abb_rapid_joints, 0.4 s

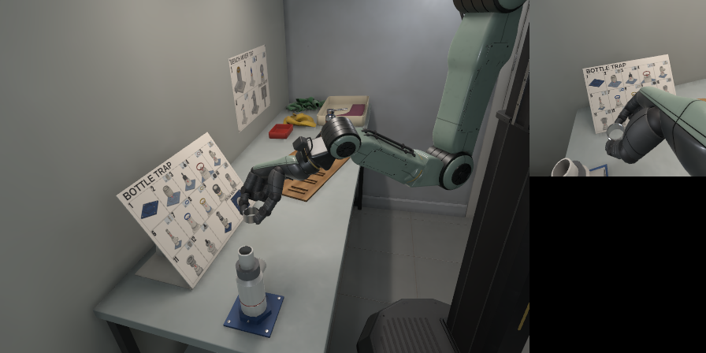R joints -24 0 122 -23 -73 80, 603 169 202, 47 47 -75, 71 -71 0, 19, tips 20 29 148, 20 81 150, 8 54 76, -13 52 67. Torso joints 735. Base. Camera 487 779 617, 11 -88 -47, -99 -7 -10
MoveAbsJ [-23.6,-0.3,122.0,-22.6,-72.9,79.7], vmax, fine, tool0;
g_MoveTo 19.2;
Set_thumb [20.2,29.2,148.4];
Set_index [20.5,80.8,149.7];
Set_middle [8.1,54.1,75.9];
Set_ring [-13.5,52.2,67.4];
Set_torso [735.2];
Set_base [0.0,0.0,0.0];

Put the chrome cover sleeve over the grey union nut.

MoveAbsJ [-34.1,6.3,117.6,-28.1,-77.7,84.9], vmax, fine, tool0;
g_MoveTo 4.1;
Set_thumb [21.9,47.3,144.3];
Set_index [23.1,63.3,144.8];
Set_middle [8.1,53.8,76.2];
Set_ring [-13.4,52.3,67.4];
